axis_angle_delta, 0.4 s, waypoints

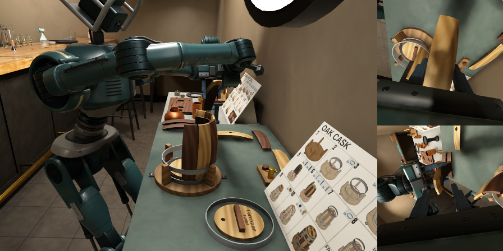R 460 114 349, -46 71 -54, 29 -45 -84, 46. L 399 206 261, 17 -26 -95, 84 54 0, 49. Base. Camera 705 -790 531, -35 87 -36, 92 38 4

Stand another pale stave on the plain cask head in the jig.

right position: -1.9 3.2 -2.0; rotation: 0.85 0.52 0.08 0.3
left position: 0.0 0.0 0.0; rotation: -0.97 -0.25 0.08 0.1; gripper: 4.0
base: 0.0 0.0 0.0
